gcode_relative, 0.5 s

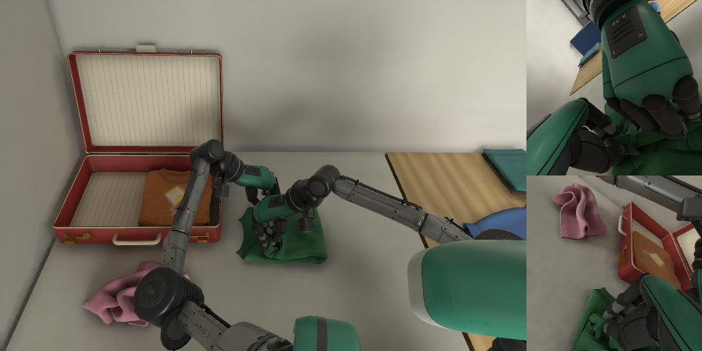R 491 320 44, 1 0 -100, 6 100 0, 0, tips 13 35 125, 22 50 126, 4 50 126, -13 47 121, -28 49 109. L 594 339 47, 6 -17 -98, -33 93 -18, 1, tips 15 -38 124, 21 -54 126, 3 -53 126, -13 -47 122, -28 -49 109. Base. Camera -128 254 769, 76 10 -65, 16 -99 4

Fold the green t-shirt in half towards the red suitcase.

T1 G91 G1 X0.3 Y0.1 Z-0.4
T1 M100 (thumb) -0.3 -2.1 1.6
T1 M100 (index) 0.6 1.3 1.3
T1 M100 (ring) 0.0 1.2 0.6
T2 G91 G1 X0.5 Y-1.2 Z0.3 A0.0 B0.0 C0.0 S0.0
T2 M100 (thumb) -0.1 2.3 2.0
T2 M100 (index) 0.1 -1.9 1.1
T2 M100 (middle) -0.3 -1.2 0.3
T2 M100 (ring) -0.1 -1.3 0.1
